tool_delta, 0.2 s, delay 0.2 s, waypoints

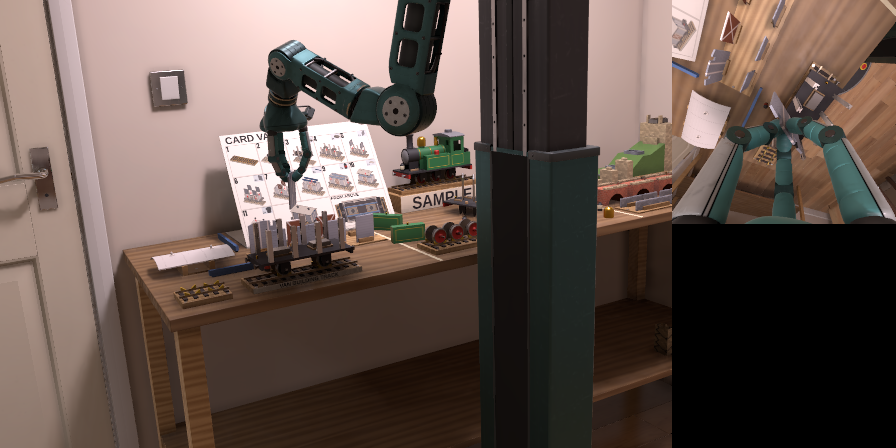R -115 231 1420, 3 100 -2, 42 -3 -91, 2, tips 0 -8 153, 10 6 153, -7 4 152. Base. Camera 436, -2 24 97, 100 7 0

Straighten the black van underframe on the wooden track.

R411562500496499446498t500504498i493497497m504498498 B500500500
